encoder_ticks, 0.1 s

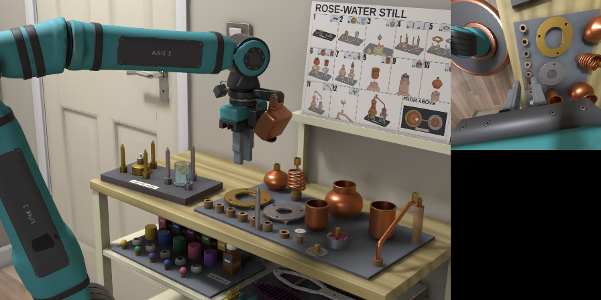R joints 13 -23 119 1 84 63, 412 -78 164, 0 2 -100, 97 24 0, 22. Camera -443 -1133 598, 58 76 -29, 79 -61 0
2197,1786,3407,2058,3000,2766,22

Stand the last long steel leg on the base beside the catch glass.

2265,1802,3419,2048,2967,2722,22
